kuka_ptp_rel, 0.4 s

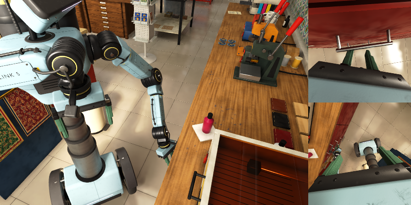R joints 112 -2 -88 73 111 -97 76, 414 81 1176, 0 0 -100, 0 -100 0, 110. L joints -14 44 -26 83 9 -37 62, 292 446 591, 40 19 -90, 42 -91 0, 34. Torso joints 316. Camera 826 94 1585, -69 31 -65, 40 91 1

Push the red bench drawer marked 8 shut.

R: PTP_REL {A1 0.01, A2 0.03, A3 0.01, A4 0.06, A5 0.01, A6 0.01, A7 0.04}
L: PTP_REL {A1 -7.00, A2 0.87, A3 3.13, A4 9.81, A5 -4.18, A6 -4.62, A7 3.93}
L: GRIP(72.0)
